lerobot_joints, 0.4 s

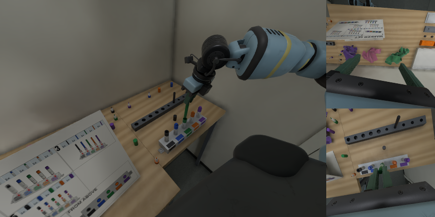R joints 148 70 -114 121 -88 78 40, 466 -334 212, 26 5 -96, 17 -98 -1, 12. L joints 4 141 41 73 134 -107 19, 464 374 490, 0 0 -100, 0 100 0, 110. Torso joints 412. Base. Head -31 42. Camera 182 -43 525, 63 -38 -67, -51 -86 0
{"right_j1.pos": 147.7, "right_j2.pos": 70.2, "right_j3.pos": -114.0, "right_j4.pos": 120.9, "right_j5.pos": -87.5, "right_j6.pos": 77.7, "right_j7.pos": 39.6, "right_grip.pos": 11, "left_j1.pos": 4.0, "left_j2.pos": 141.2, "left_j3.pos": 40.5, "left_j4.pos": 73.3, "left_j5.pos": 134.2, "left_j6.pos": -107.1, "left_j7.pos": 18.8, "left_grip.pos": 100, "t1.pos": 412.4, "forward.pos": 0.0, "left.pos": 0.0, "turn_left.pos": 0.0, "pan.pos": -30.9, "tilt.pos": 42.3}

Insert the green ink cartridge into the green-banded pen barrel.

{"right_j1.pos": 146.9, "right_j2.pos": 69.9, "right_j3.pos": -114.3, "right_j4.pos": 121.1, "right_j5.pos": -88.3, "right_j6.pos": 77.3, "right_j7.pos": 39.9, "right_grip.pos": 0, "left_j1.pos": 4.0, "left_j2.pos": 141.2, "left_j3.pos": 40.5, "left_j4.pos": 73.3, "left_j5.pos": 134.2, "left_j6.pos": -107.1, "left_j7.pos": 18.8, "left_grip.pos": 100, "t1.pos": 412.5, "forward.pos": -0.1, "left.pos": -0.2, "turn_left.pos": 0.0, "pan.pos": -30.9, "tilt.pos": 42.3}
